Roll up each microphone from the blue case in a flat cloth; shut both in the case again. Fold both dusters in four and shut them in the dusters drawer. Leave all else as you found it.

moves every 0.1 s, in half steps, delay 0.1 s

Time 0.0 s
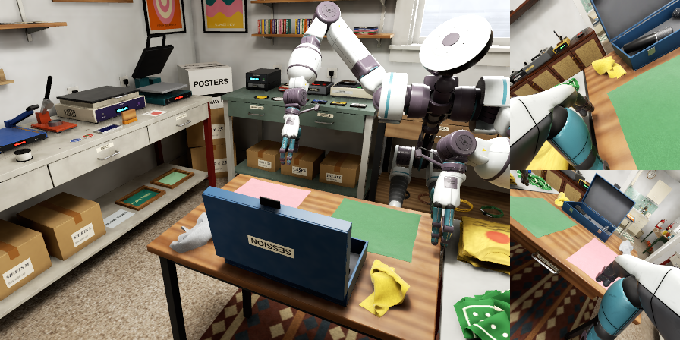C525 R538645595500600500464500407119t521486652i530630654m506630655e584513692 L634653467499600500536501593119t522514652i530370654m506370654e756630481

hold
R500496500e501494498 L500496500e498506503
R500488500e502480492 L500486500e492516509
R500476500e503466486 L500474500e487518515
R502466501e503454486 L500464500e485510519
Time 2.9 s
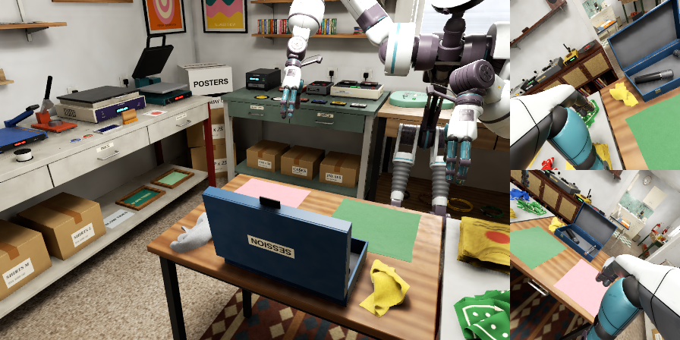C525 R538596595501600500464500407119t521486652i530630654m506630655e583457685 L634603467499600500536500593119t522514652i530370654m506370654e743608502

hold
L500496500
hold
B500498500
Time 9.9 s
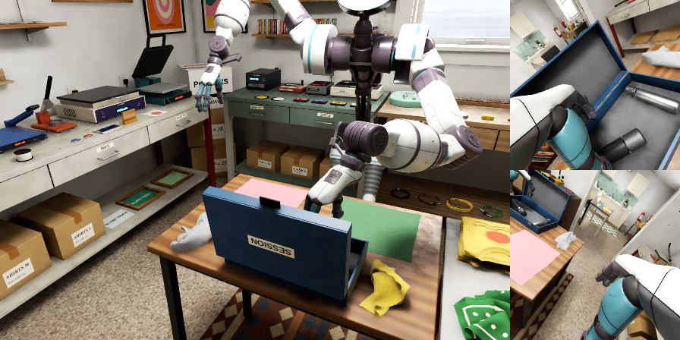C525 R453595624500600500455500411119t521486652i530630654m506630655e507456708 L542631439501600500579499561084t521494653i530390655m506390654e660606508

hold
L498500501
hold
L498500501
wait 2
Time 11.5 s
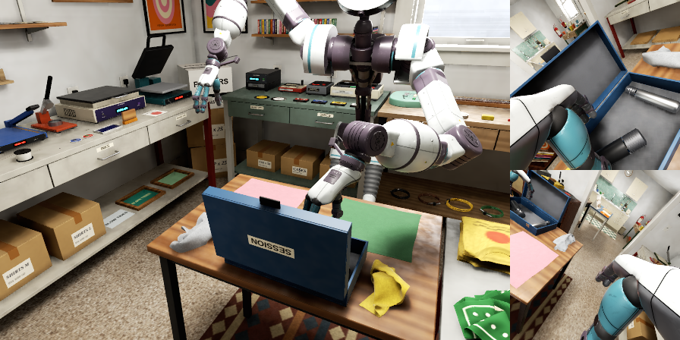C525 R450596621498600497456496410119t521486652i530630654m506630655e504460711 L542631439500600500579500561084t521494653i530390655m506390654e660606508

R482510482493496504500
R478510480491498505500
R477514478491498505500
R476514474491496505500
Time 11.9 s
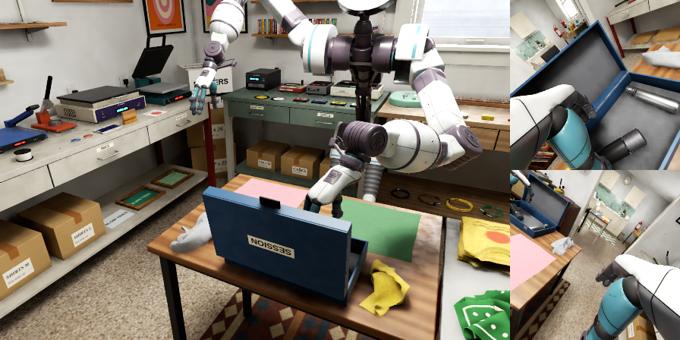C525 R446598617496600492458491409119t521486652i530630654m506630655e499467715 L542631439500600500579500561084t521494653i530390655m506390654e660606508

R476514472491496505500
R475516470491496505500
R475518468492496506500
R472518467492496506500
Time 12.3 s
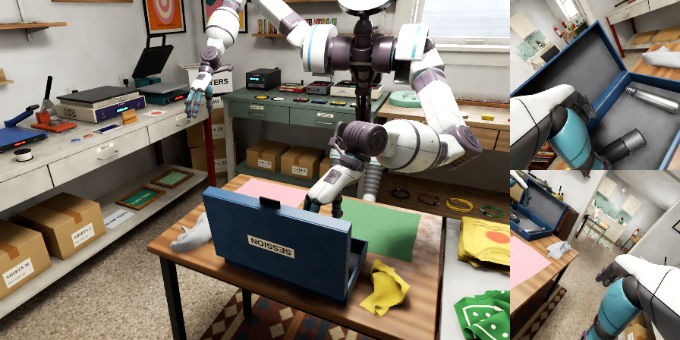C525 R441601611494599486461485409119t521486652i530630654m506630655e492476718 L542631439500600500579500561084t521494653i530390655m506390654e660606508

R473520465491496505500
R473522460489496506500e459574521
R474524457489496506500e458582519
R474524455490496507500e459584517
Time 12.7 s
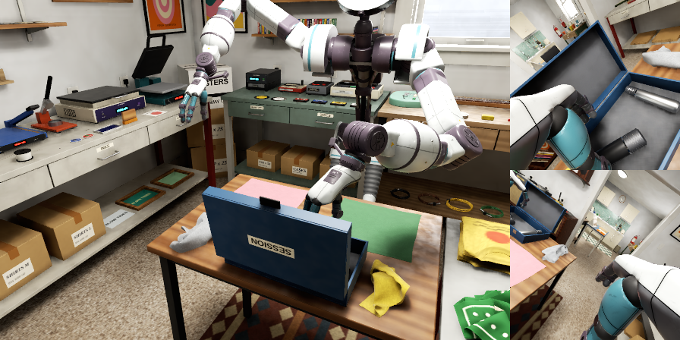C525 R436605604491598480464478409119t521486652i530630654m506630655e484487720 L542631439500600500579500561084t521494653i530390655m506390654e660606508

R475528452492496506500e457586509
R477526447492496506500
R478528444491496505500
R481528442491496505500e462594497
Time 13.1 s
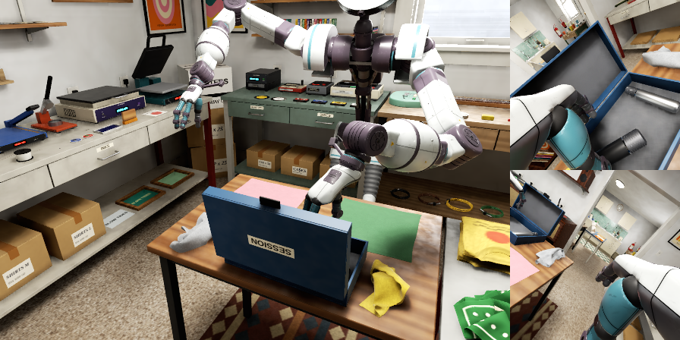C525 R431610594488596474468472410119t521486652i530630654m506630655e476503722 L542631439500600500579500561084t521494653i530390655m506390654e660606508

R484528438492494506500e463598494
R488528434492494506500e463598485
R488528429492494506500e465596480
R494530427493494504500e467600474
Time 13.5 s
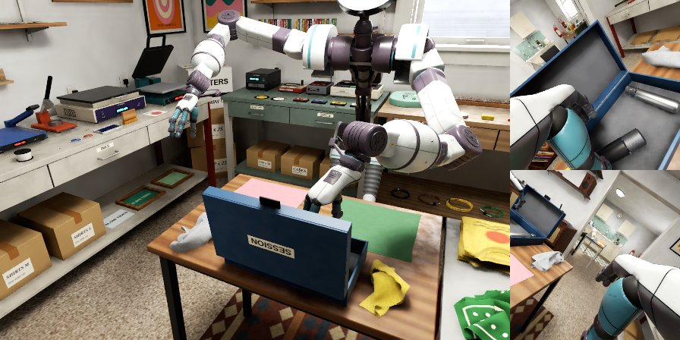C525 R428616582486594469473466410119t521486652i530630654m506630655e468521719 L542631440500600500579500561084t521494653i530390655m506390654e660606508

R496530423493494504500e469600471
R501526419493492504500e471596465
R506528416493492504500e473594456 L500500500
R509524412493490504500
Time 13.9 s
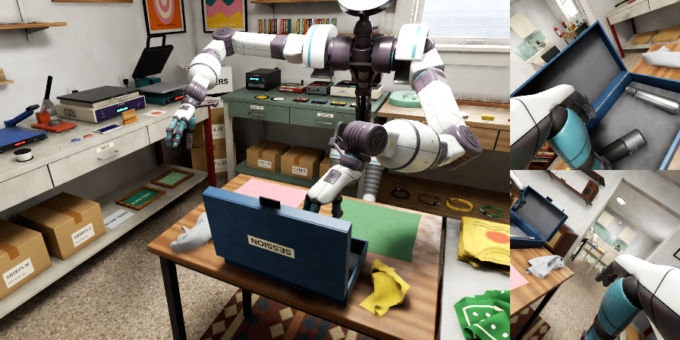C525 R427622566486592464478462410119t521486652i530630654m506630655e462540713 L542631439501600500579500561084t521494653i530390655m506390654e660606508

R515530411495490503500
R517522406496490505500
R519522407497490504500
R520522408501488506500
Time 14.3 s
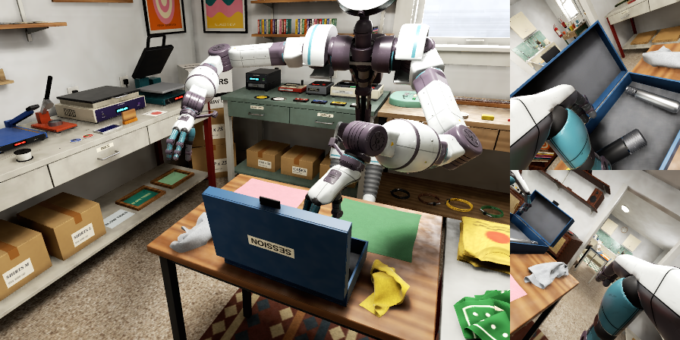C525 R430627548487591460485458410119t521486652i530630654m506630655e457558702 L542631439501600500579500561084t521494653i530390655m506390654e660606508

R520520408504488507500
R524518407506488508500
R529518404507486510500
R535512403507484510500
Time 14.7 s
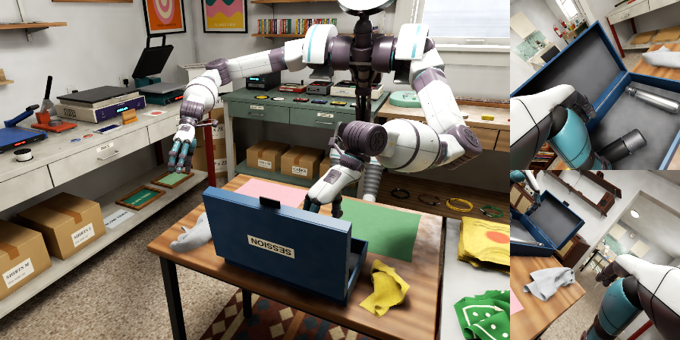C525 R435631529487591461494460409119t521486652i530630654m506630655e455573686 L542631440501600500579500561084t521494653i530390655m506390654e660606508

R542506402509482509500
R545502405509480509500
R549502407511478508500
R549502412511478508500
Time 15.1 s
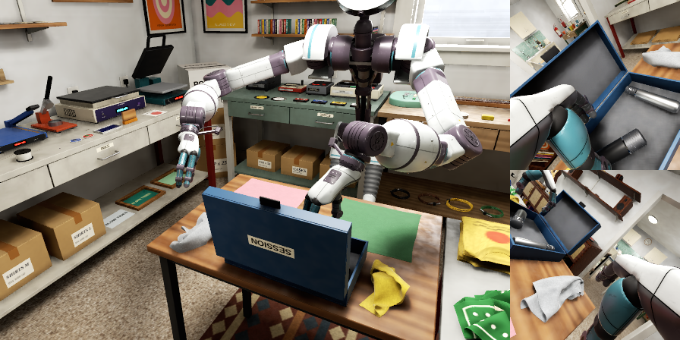C525 R443633510486592465509466406119t521486652i530630654m506630655e455582666 L542631439501600500579500561084t521494653i530390655m506390654e660606508

R549504416513476507500
R547506422514476506500
R548506428516474505500
R551506433517474502500
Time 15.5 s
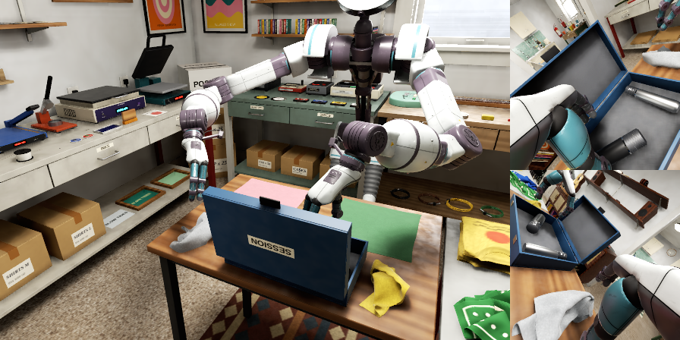C525 R452634493486595471526475407119t521486652i530630654m506630655e457586646 L542631439501600500579500561084t521494653i530390655m506390654e660606508

R552504439517474502500
R554500443516472501500
R557496448515472499500e524488411
R557492453513472500500e524482416
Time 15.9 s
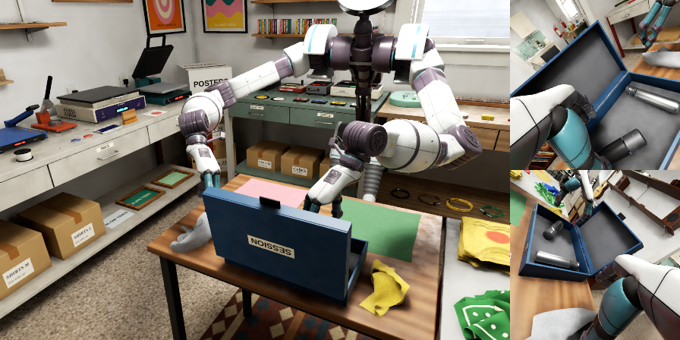C525 R463635481489597480544486411119t521486652i530630654m506630655e462587626 L542631439501600500579500561084t521494654i530390655m506390654e660606508

R556486455512472501500e526480419
R558482459511472499500e528484423
R559480463510472497500e529482426
R557480466508472498500e529480433
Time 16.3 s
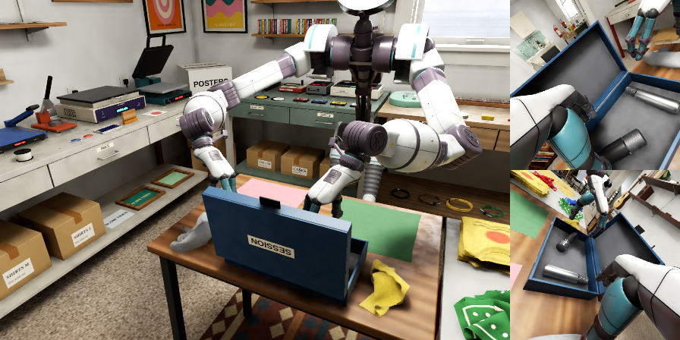C525 R475633472493599486561493421119t521486652i530630654m506630655e467584610 L542631439501600500579500561084t521494653i530390655m506390654e660606508

R555476467506474499500e530478437
R552478473506476499500e529482442
R549478477505476497500e529482447
R544480482507480496500
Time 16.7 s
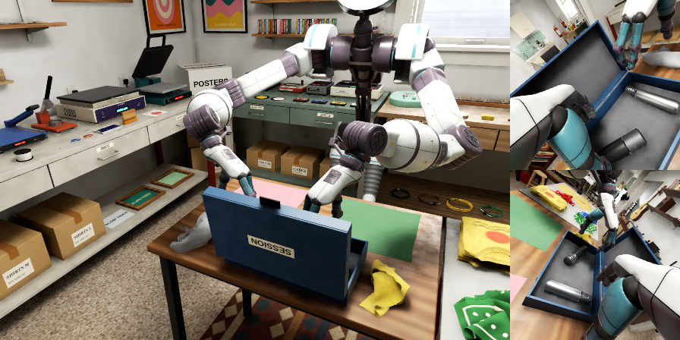C525 R486629466496599490574496433119t521486652i530630654m506630655e473580598 L542631439501600500579500561084t521494654i530390655m506390654e660606508

R540482486508482498500
R535486489508484498500
R531486491506486499500
R529490494506490499500
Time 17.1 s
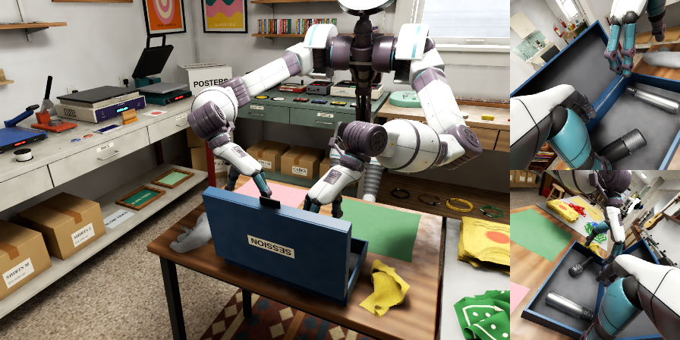C525 R494625464499600494583498444119t521486652i530630654m506630655e478577589 L542631439501600500579500561084t521494653i530390655m506390654e660606508

R525492496506492499500
R519494497506492499500
R515494499504494500500
R511496499503496501500
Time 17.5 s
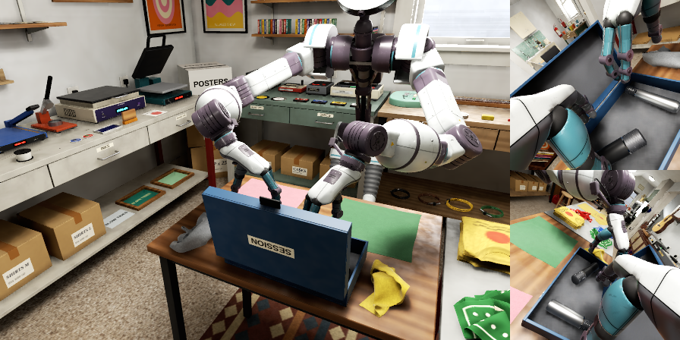C525 R499623463500600498586499449119t521486652i530630654m506630655e482575584 L542631439501600500579500561084t521494654i530390655m506390654e660606508

R506498499502498499500
hold
hold
hold
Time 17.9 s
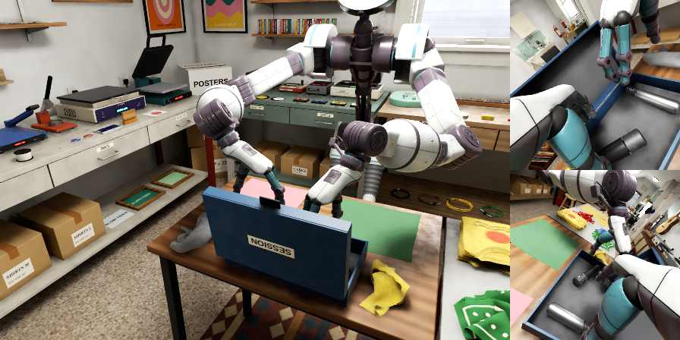C525 R501623463500600500587500451119t521486652i530630654m506630655e483575582 L542631439501600500579500561084t521494653i530390655m506390654e660606508

R501500502
Rt500502501i500498501m500498500 Lt500499500i500502500m500502500
R500502500t500505501i500495501m500494500 L500502500t500496500i500505500m500505500
R499506498t500508501i500492501m500491500 L500504500i500505500m500505500
R501512497t500509501i500491500m500490500 L500508500t500496500i500504500m500504500
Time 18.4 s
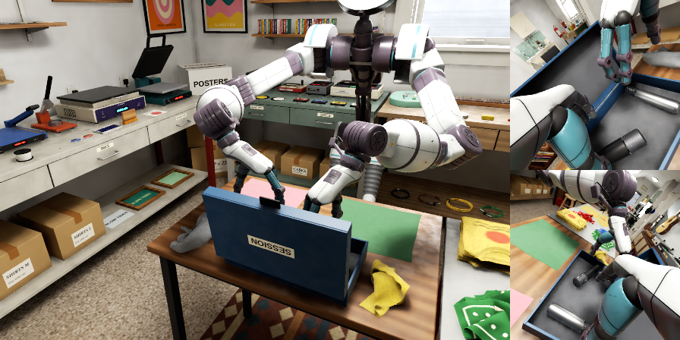C525 R501623463500600500587500451118t522489653i530627654m506628654e483575583 L542631439500600500579500561081t521493653i530392655m506392654e660606508

R501518497t500510500i500491500m500490500 L500510500t500500499i500501500m500501500
R503520496t500510500i500490500m500490500 L503512501t500493500i500505500m500503500
R503522496t500511500i500490500m500490500 L503514501t500499500i500501500m500501500
R503524496t500511500i500490500m500489500 L503516501t500499500
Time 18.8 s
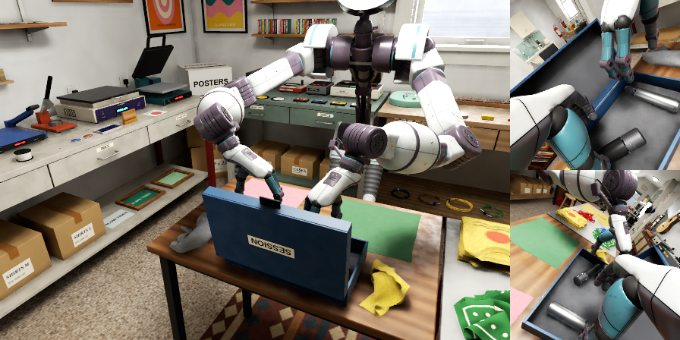C525 R501626462500600500587500451092t522502653i530614655m506614654e484576582 L542633440500600500579500561073t521489653i530396655m506396655e660607509

R501524497t500511500i500490500m500489500 L502516499501498502500i500498500m500499500
R500524496t500510500i500490500m500489500 L502514499
R502524495t500509500i500490500m500495500 L503514501
R503526496501500502500t500502500i500495500m500495500 L503514501
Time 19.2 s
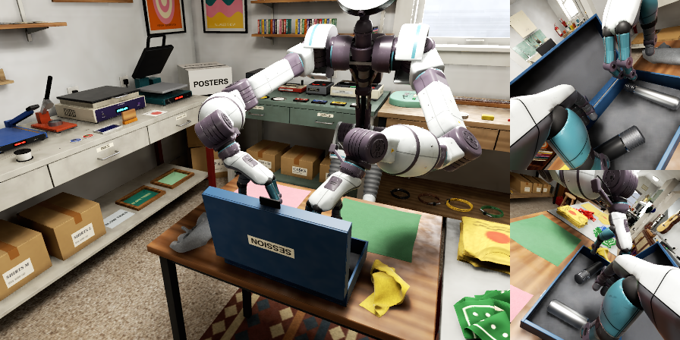C525 R501630462500600500587500451065t522515653i530600655m506600655e485578581 L543636440500600501579500562071t521488653i530396655m506396654e661608510

R501526497t500502500i500497500m500496500 L503516501
R501524497t500498500m500499500 L502514499
R503524496t500507499i500494499m500499499 L502514499
R503524496t500501500i500499500m500499500 L503514501
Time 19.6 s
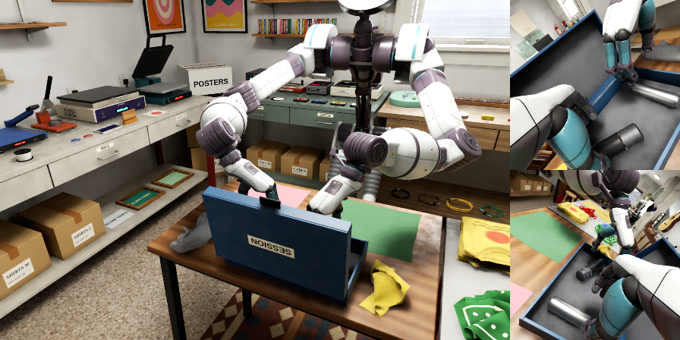C525 R502636461500600500587500451056t522519653i530595655m506595654e487580580 L543639440500600500579500562072t521488653i530396655m506396654e661609510

R502524495t500502500i500499500 L503516501
R500524496i500503500 L503516501
R503524496 L502514499500498500500
R501522497 L500512500
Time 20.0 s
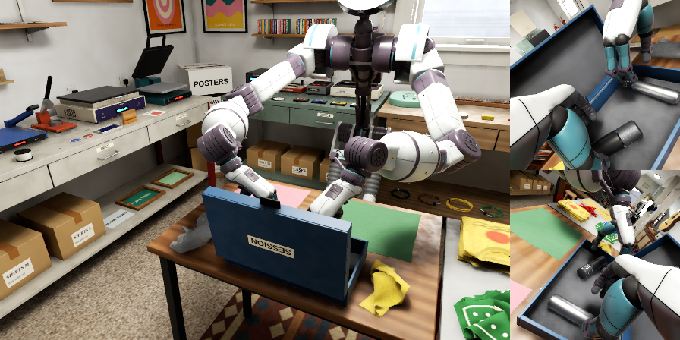C525 R502640460500600500587500451052t522521653i530593655m506594654e489582579 L544642440500600500579500562072t521488653i530396655m506396654e662611511

R501518497e503500496 L501510502
R499512498 L501508502
R500506500
R502504499 L500502500
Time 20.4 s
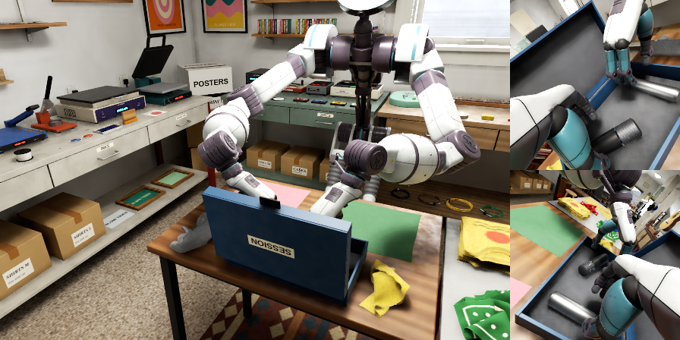C525 R502644459500600500587501451052t522522653i530594654m506594654e490583578 L544644440500600500578500563072t521488653i530396655m506396654e662612512

hold
hold
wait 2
R500504500 L500504500
R500506500 L500506500
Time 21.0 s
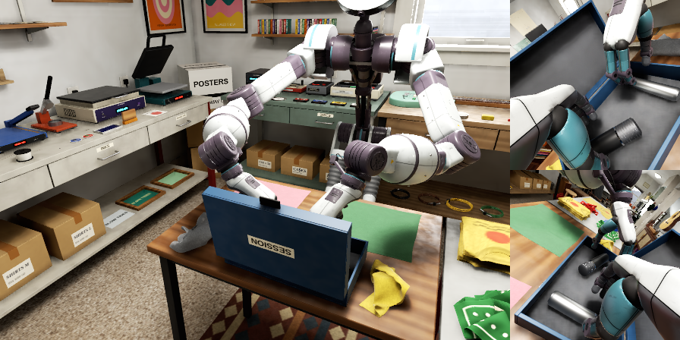C525 R502645459500600500587500451052t522522653i530594654m506594654e490583578 L544645440500600500578500563072t521488653i530396655m506396654e662612512

R500510500 L500510500
R500510500 L500510500
R500512500 L500512500
R500512500 L500512500
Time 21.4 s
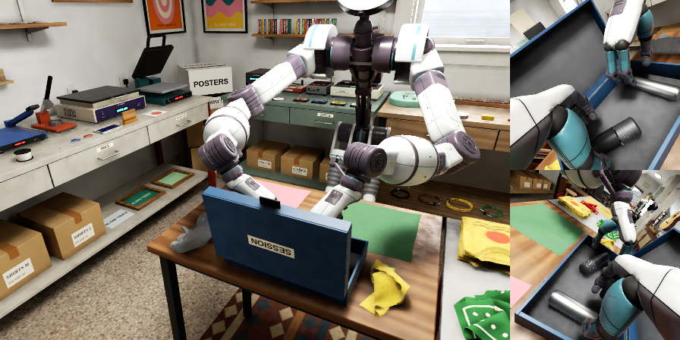C525 R502646459500600500587500451052t522522653i530594654m506594654e490584578 L544646440500600500578500563072t521488653i530396655m506396654e662612512

R500512500 L502512499
R500514500 L502512499
R500514500 L500512500498500501500
R500512500 L500510500
